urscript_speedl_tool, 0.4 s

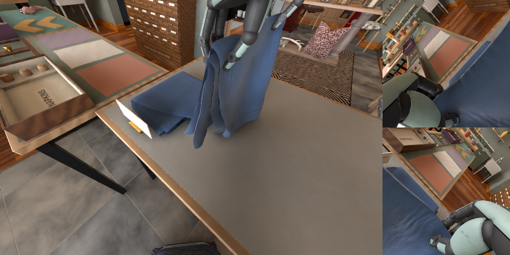R 186 74 354, 0 100 0, -76 0 65, 1, tips 22 35 103, 21 51 106, 3 47 104. L 53 92 200, 0 100 0, 76 0 -65, 3, tips 13 -33 104, 21 -49 105, 3 -49 105. Base. Head -5 27. Camera 336, 3 79 62, 100 -4 0

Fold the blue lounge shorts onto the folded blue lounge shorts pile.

speedl(in_tool([-0.005, 0.033, -0.014, -0.01, -0.01, 0.00]), a=5) # right
rq_move(254) # right
set_thumb([0.000, 0.000, 0.000]) # right
set_index([0.000, 0.000, 0.000]) # right
set_middle([0.001, -0.003, 0.000]) # right
speedl(in_tool([0.005, -0.032, -0.015, -0.02, -0.02, 0.00]), a=5) # left
rq_move(255) # left
set_thumb([0.000, 0.000, 0.000]) # left
set_index([0.000, 0.000, 0.000]) # left
set_middle([0.000, 0.000, 0.000]) # left
set_base([0.000, 0.000, 0.000])
set_head([0.00, 0.00])
